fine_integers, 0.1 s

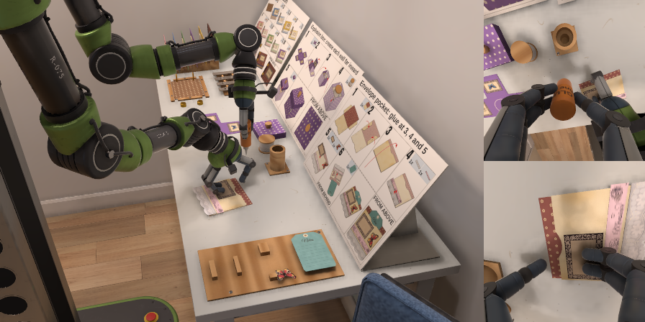R 437 94 788, 13 2 -99, -98 -17 -13, 47, tips 0 -33 130, 12 31 130, -12 31 130. L 496 173 913, 0 2 -100, -31 -95 -2, 21, tips 0 20 145, 12 -18 146, -12 -18 146. Base. Camera 258 -944 1609, 16 80 -57, 98 -21 -3
43693,9428,78849,-23239,19523,-1316,4653,0,-3250,12993,1152,3106,12993,-1151,3118,12995,49552,17338,91313,-30855,4949,-3,2091,0,1988,14497,1152,-1839,14609,-1151,-1789,14644,0,0,0

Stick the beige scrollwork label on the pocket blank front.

43561,9326,79289,-23280,19564,-1270,4685,0,-3228,12988,1151,3181,13049,-1152,3136,13037,49577,17337,91326,-30851,4949,-3,620,0,447,13932,1151,-796,14275,-1152,-545,14214,18,0,2
